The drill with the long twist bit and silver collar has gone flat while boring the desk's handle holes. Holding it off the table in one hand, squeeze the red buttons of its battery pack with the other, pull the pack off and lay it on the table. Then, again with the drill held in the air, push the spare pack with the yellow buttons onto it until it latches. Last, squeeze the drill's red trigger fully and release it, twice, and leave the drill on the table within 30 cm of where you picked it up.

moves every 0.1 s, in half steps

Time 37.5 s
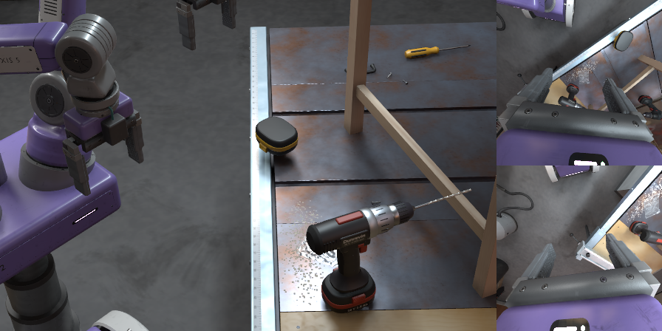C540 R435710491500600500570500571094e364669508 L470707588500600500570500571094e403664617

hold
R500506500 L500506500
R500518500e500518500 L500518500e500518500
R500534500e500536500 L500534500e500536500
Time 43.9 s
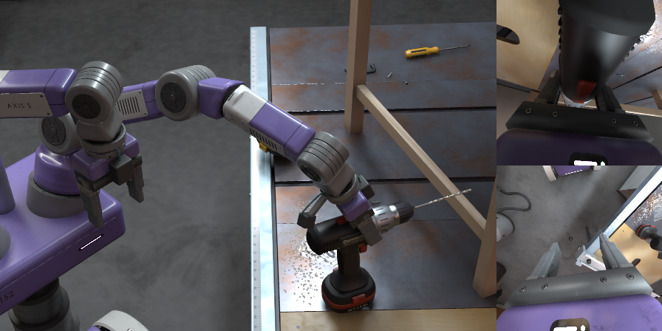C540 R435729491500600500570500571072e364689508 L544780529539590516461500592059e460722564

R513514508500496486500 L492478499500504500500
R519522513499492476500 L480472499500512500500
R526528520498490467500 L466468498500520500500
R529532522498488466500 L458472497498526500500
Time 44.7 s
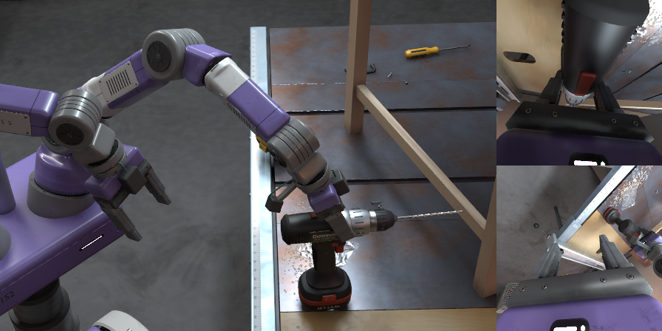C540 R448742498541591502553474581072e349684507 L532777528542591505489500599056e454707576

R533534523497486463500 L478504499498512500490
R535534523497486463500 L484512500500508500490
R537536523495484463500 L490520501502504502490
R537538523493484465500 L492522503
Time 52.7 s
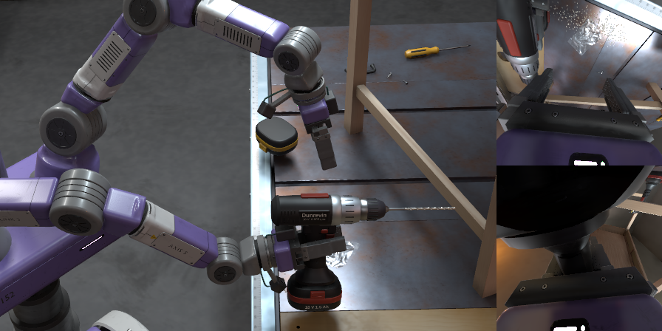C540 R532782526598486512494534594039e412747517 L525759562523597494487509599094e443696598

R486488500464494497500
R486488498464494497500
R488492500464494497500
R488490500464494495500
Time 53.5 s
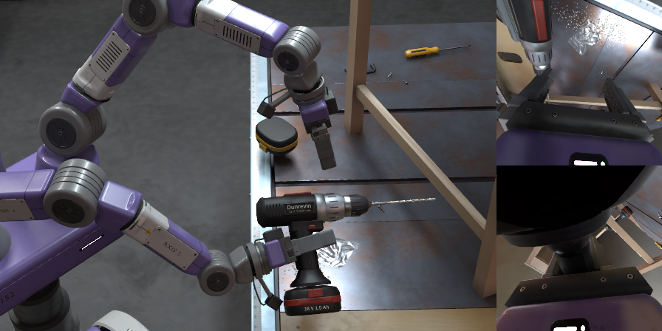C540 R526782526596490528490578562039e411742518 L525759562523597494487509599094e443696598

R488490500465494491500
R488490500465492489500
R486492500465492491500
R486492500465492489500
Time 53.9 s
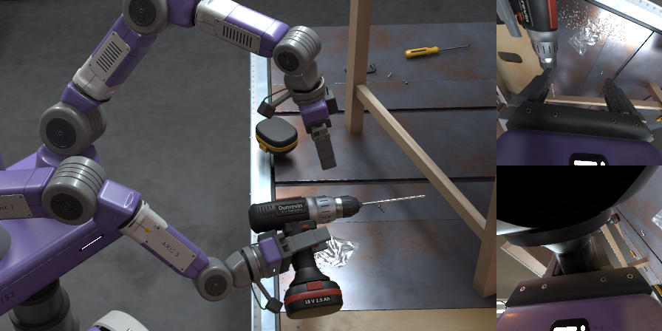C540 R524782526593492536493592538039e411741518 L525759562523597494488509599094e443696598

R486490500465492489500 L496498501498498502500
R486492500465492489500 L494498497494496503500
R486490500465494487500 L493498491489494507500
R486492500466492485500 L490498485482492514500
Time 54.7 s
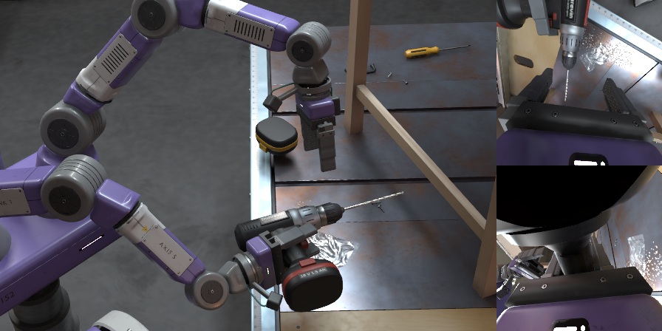C540 R518781526586495551512599490039e411740519 L522759556507596473473528592094e447699599

R486492498466492483500 L485498476472486527500
R486492500468492482500e503502508 L485496476474488527500
R486492500470490482500 L485496476476488527500
R486492500468490482500 L485496478476488529500
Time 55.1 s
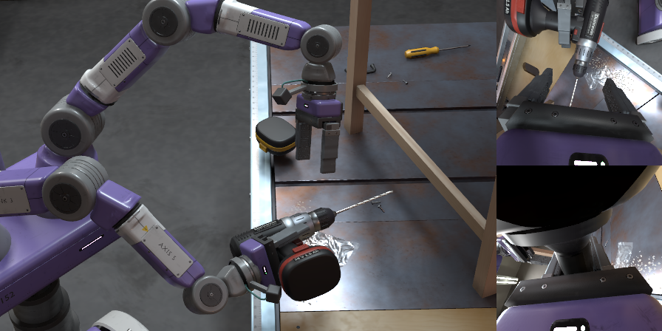C540 R515781525582497557526591468039e411741519 L519758551492589455457538582094e452704600

R484492498468490482500 L487496478476488529500
R484494500470490482500 L487496478478490529500
R486494500470490480500 L485494476478490529500
R486492500470490480500 L485494478480490532500
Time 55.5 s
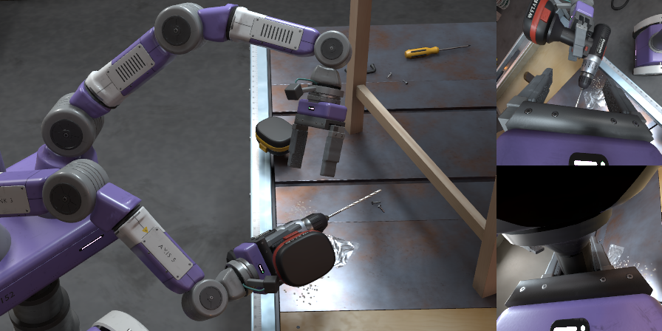C540 R512781525577499564542577451039e411742519 L517757546478577440442539572094e457709600

R484492500470488480500 L485494478479492534500
R484492500473488478500 L487494478481494534500
R486494498473490478500 L486494480481494534500
R486492498473490476500 L487492478481494534500
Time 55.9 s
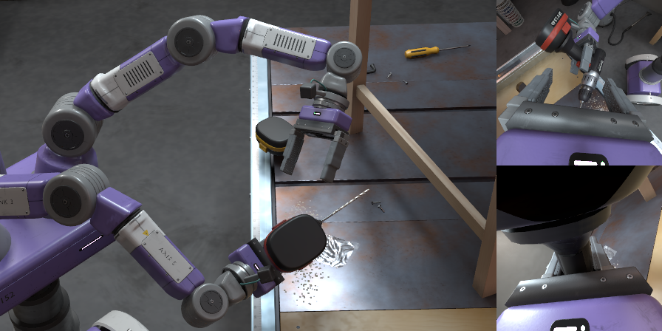C540 R510781525572500570557557441039e412744518 L514756541464560429429533563094e462717600

R484492500473488476500 L485492480483494534500
R484494500473488476500 L485494480483496534500
R484492500473488476500 L483498476483498534500
R484492500475488477500 L481502473483500536500
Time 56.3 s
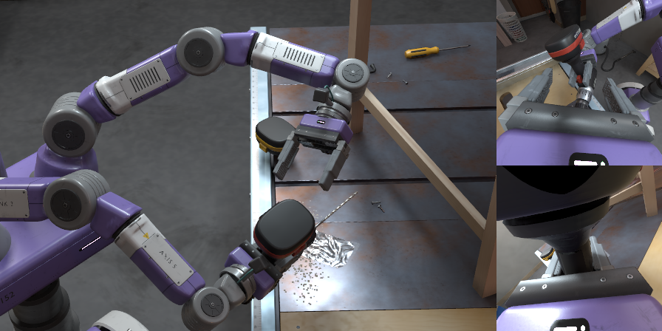C540 R506781525565502576571533438039e412745517 L511756536453540421421520557094e466723600

R484492500477488477500 L477508473485500536500
R486494498477488477500 L476514471485500534500e516534504
R486494498479488477500 L474516468488502533500
R488492498482492482500 L477516473491502525500
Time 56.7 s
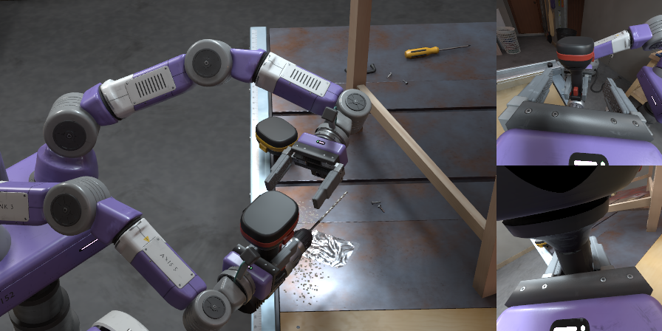C540 R504781524559504581580508441039e412748515 L507758529445518418418505556094e469731600

R492492499487494488500 L482512482494502517500
L489506492497502510500
R496494501
L498498500
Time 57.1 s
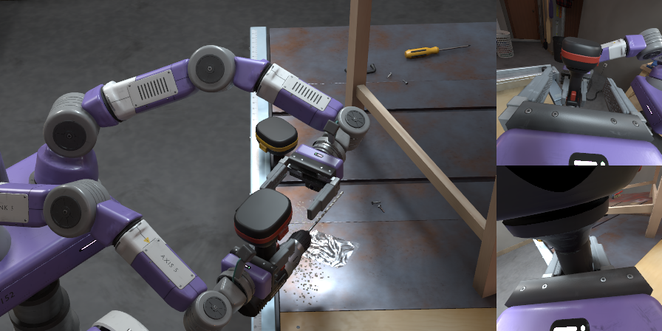C540 R503781524557505582582501443039e412748514 L504760527443511419418499557094e470733600

R498492502498500500500
hold
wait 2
R498492500
L496498501
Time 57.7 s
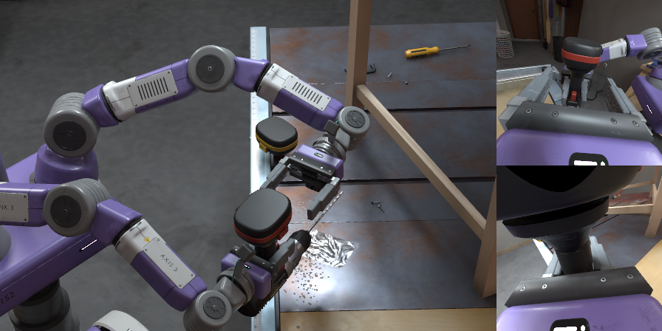C540 R503781524557505582582501443039e412748515 L504760527443511419418499557094e470733600

hold
hold
R498492502
hold
L495498495
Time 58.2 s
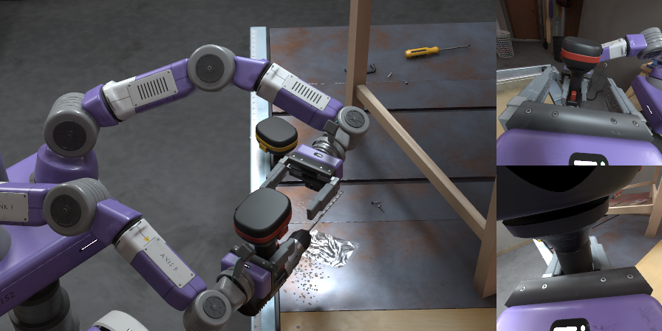C540 R503780524557505582582501443039e412747515 L504760527443511419418499557094e470733600

L490498487
L483500476498500500500
L477500463
L471500458500500502500
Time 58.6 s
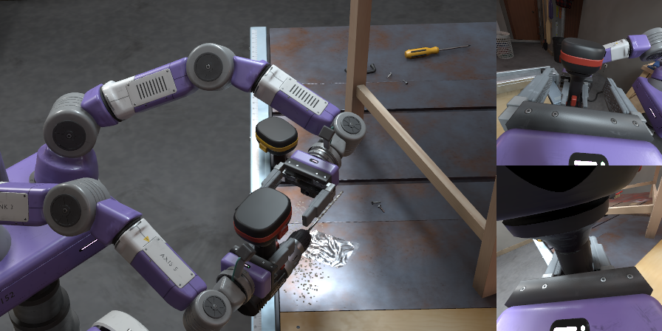C540 R503780524557505582582501443039e412747515 L501760521443510418418500557094e470731599

L471502460
L474504466
L478502471
L481500475
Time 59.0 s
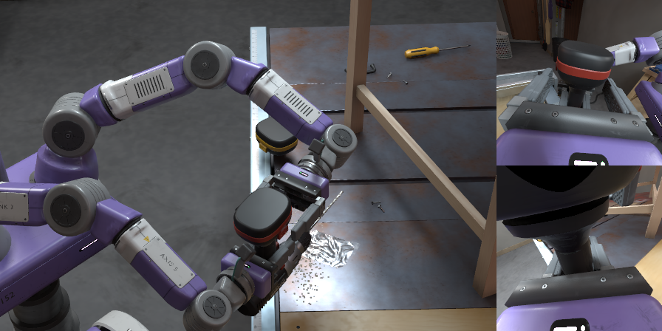C540 R503780524557505582582501443039e412748515 L496761514443510419418499557094e469729597

L483500480
L488500486
L493500495
hold
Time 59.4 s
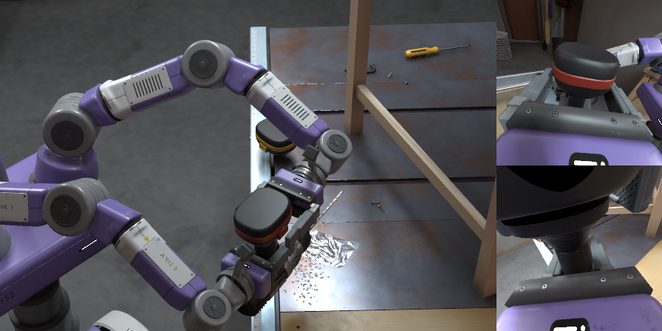C540 R503780524557505582582501443039e412748515 L494762510443510419418499557094e468728596

hold
hold
L498498500500498500460
L498498500500500500460
L498498502500500500460
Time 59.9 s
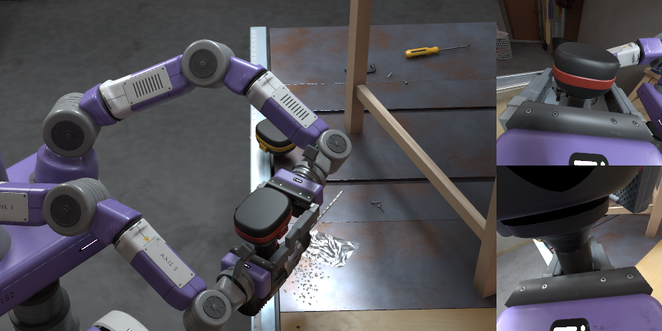C540 R503780524557505582582501443039e412748515 L494761510443510419418499557090e468728596

hold
L498498502500500500490
L498498500500498500490
L498498500500498500490
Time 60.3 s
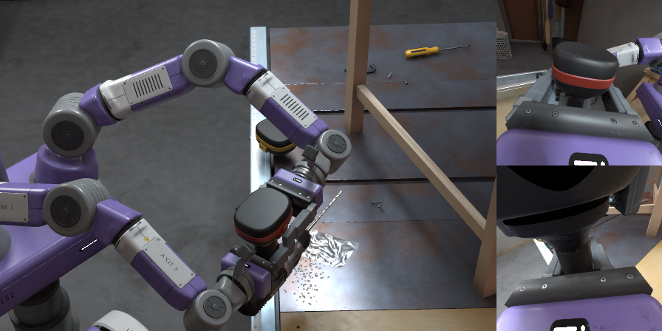C540 R502780524556505582582501443039e412748514 L494762510443510418418499557084e468727596

R498494500 L500498500500500500490
hold
hold
hold
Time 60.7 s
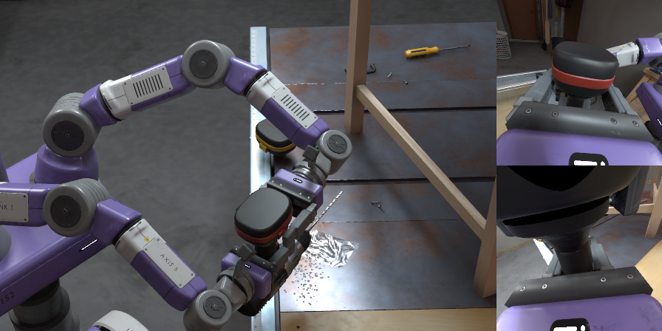C540 R503780524557505582582501443039e412748514 L494762510443510419418499557084e468728596

hold
hold
L498492500
L498486500
L498476498
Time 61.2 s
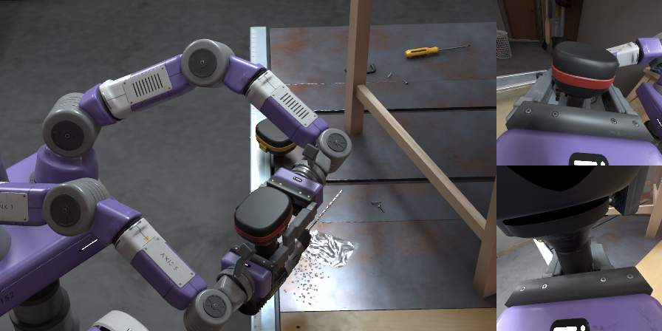C540 R503780524557505582582501443039e412747514 L494761510443511419418499557084e468727596

L496468497498498500500
L497460496
L497452494
L497446494
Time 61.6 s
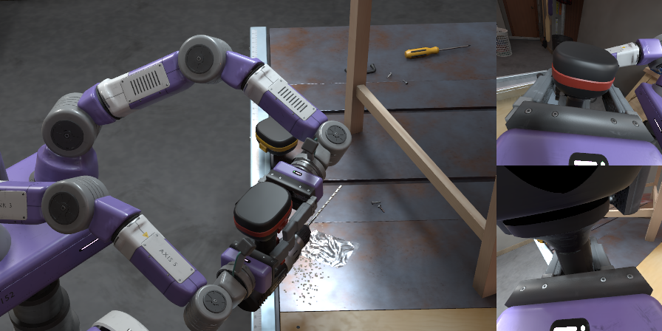C540 R503777524556505583583500444039e411746514 L494757510443513419418498557086e467725596

L495442491
L495444493494500501490
L498468500500500502490
L498474500498500502490
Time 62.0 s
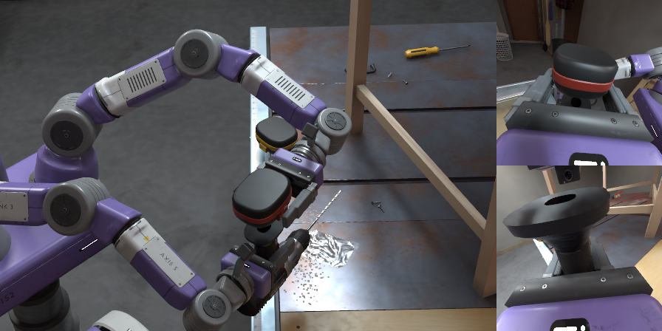C540 R503780524557506582582501443039e412747515 L493747509443511418418499557086e465721595

L496482499
L496488499498500502500
hold
hold
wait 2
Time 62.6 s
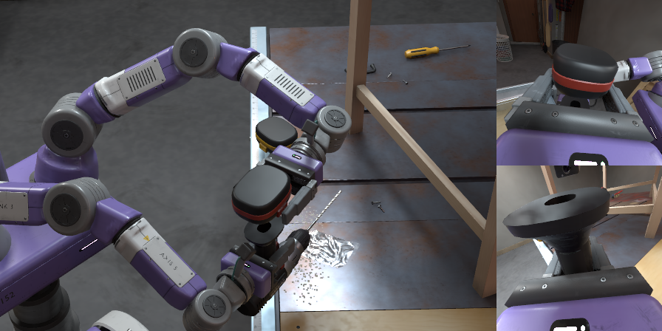C540 R503780524557506582582501443039e412747515 L493746509443510418418499557086e465721595

hold
L502506516502494500500
L508516533506488499500
L515526556512480500500
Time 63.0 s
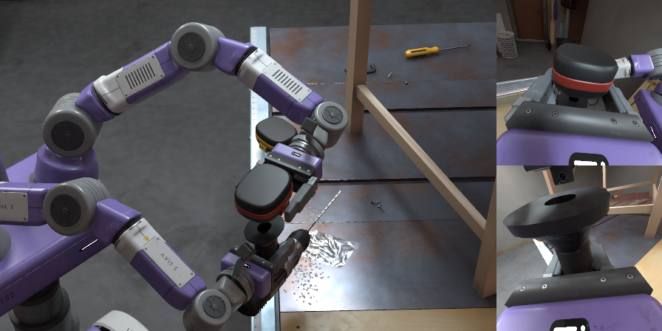C540 R503780524557506582582501443039e412747515 L495749513448513415415498552086e464719598

L519534571514474500500
L522542582516470500500
L521544583518470498500
L523546586518470498500
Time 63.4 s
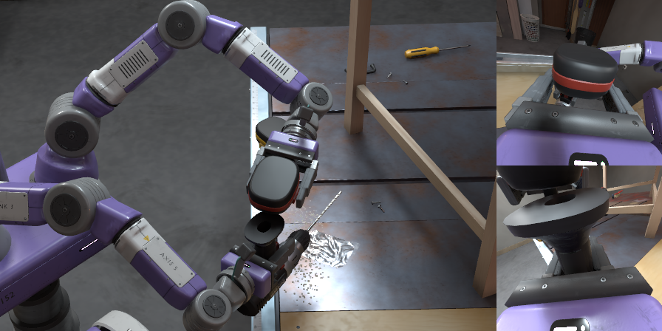C540 R503780524557506582582501443039e412747515 L500759531468525408405493531086e457711608

L523546584518470498500
L523546584520470499500
L522544582518468500500
L522544582518468500500
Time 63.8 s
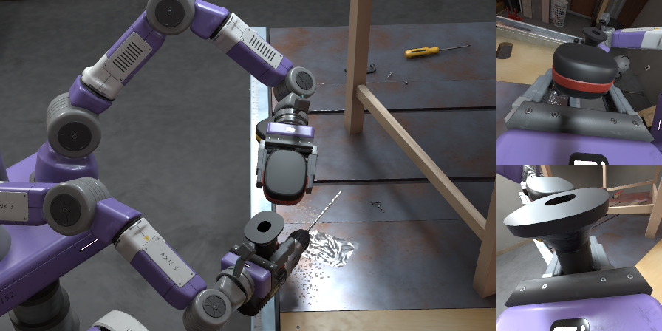C540 R502780524557506582582501443039e412747515 L505769548490538408401490506086e450706614

L522544580518470498500
L522544578518470498500
L522546578516468498500
L520544575516468498500
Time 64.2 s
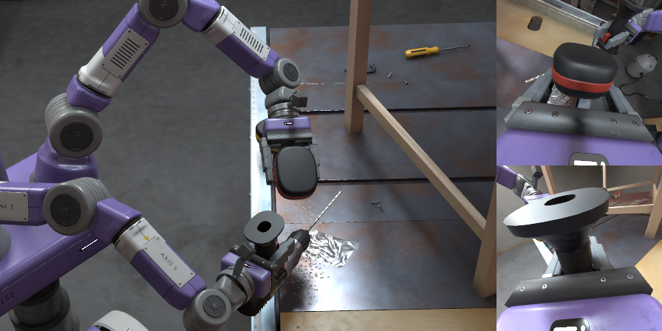C540 R503780524557506582582501443039e412747515 L510780565512551415402492481086e445703617

L521544573518470498500
L521550573518470498500
L521560573518470498500e499506520
L518574565514472498500
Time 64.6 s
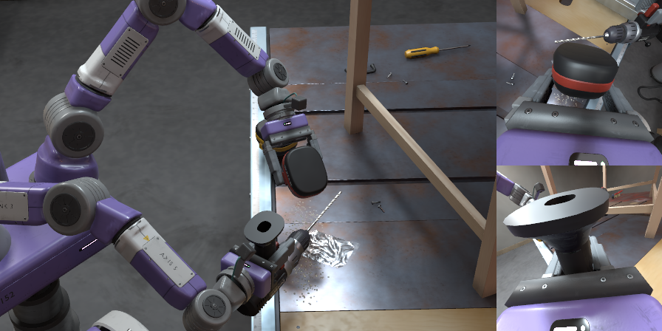C540 R502780524557506582582501443039e412747515 L515791579528561426408496461086e444703620

L513584552512478500500
L507592535508486499500
L503590521504492499500
L501574510
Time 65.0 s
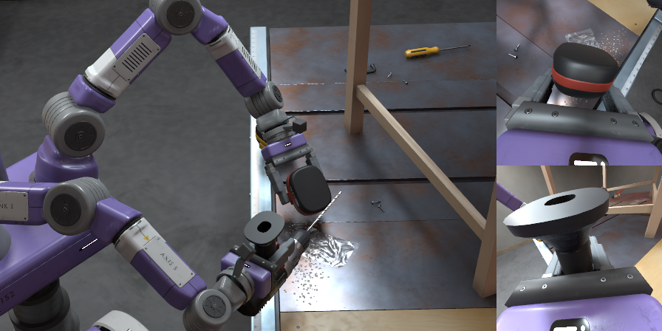C540 R503780524557506582582501443039e412747515 L517813588537567435413500450086e450711625

L497554504
L496534499
L498520500
hold
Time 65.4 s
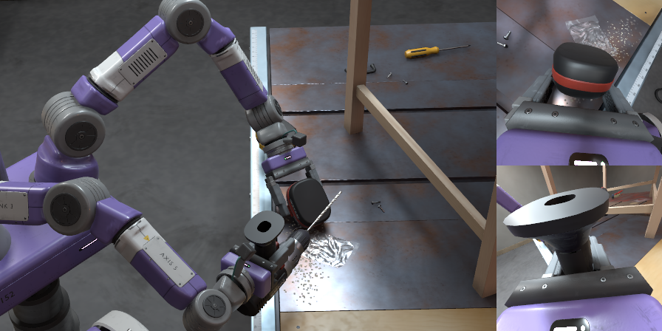C540 R503780524557506582582501443039e412747515 L517820587537566435413500450086e454718627

L498498502498498498500
hold
hold
hold
L498500500500500500510
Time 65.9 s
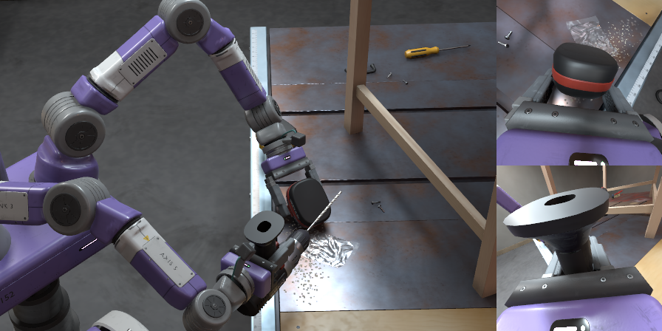C540 R502780524557506582582501443039e412747515 L517820588538566435414500449085e454718628

hold
hold
hold
L498498502
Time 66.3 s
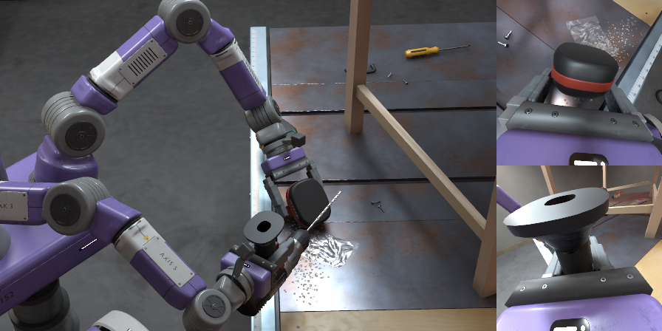C540 R502780524557506582582501443039e412747515 L517820588538566435414500449094e454718627

L495484505
L492468513
L487446521
L482428530502500502500
